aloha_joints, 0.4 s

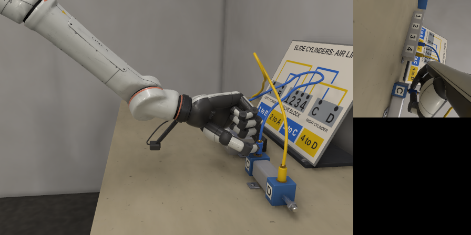R joints -7 38 94 -155 34 78, 889 -6 60, 60 -67 -44, 77 63 10, 0, tips 17 51 154, 26 80 157, 9 64 89, -14 61 79, -32 60 72. Torso joints 447. Base. Camera 533 -594 332, 24 93 -28, 97 -25 0
[-0.123, 0.670, 1.640, -2.713, 0.589, 1.354, 0.00, 0.017, 0.051, 0.154, 0.026, 0.080, 0.157, 0.009, 0.064, 0.089, -0.014, 0.061, 0.079, -0.032, 0.060, 0.072, 0.447, 0.000, 0.000, 0.000]

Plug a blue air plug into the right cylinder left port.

[-0.121, 0.687, 1.643, -2.725, 0.599, 1.357, 0.00, 0.024, 0.071, 0.145, 0.031, 0.058, 0.142, 0.009, 0.064, 0.089, -0.015, 0.062, 0.079, -0.032, 0.060, 0.071, 0.447, 0.000, 0.000, 0.000]
